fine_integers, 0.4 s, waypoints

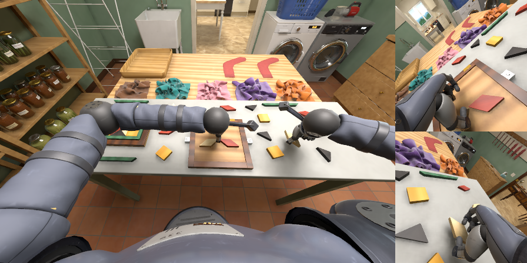R 387 -435 43, 2 0 -100, 53 -85 1, 18, tips 17 24 107, 17 68 108, 6 44 68, -10 40 60, -21 40 54. L 444 -137 43, -1 -5 -100, -96 29 0, 24, tips 16 -19 107, 17 -74 108, 6 -43 71, -10 -41 62, -21 -40 56. Camera 123 -9 501, 60 -6 -80, -11 -99 0
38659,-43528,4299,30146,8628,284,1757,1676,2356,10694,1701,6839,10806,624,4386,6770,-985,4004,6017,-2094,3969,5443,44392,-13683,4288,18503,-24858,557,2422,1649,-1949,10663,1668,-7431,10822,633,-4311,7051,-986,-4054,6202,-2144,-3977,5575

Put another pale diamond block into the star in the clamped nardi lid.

38400,-34196,5547,30140,9119,483,275,1677,2936,10495,1808,6133,10564,624,4387,6510,-987,4056,5745,-2096,4026,5266,51549,-7013,4373,14785,-27390,402,2403,1661,-1978,10664,1599,-7490,10810,633,-4326,7334,-987,-4040,6498,-2130,-3961,5899
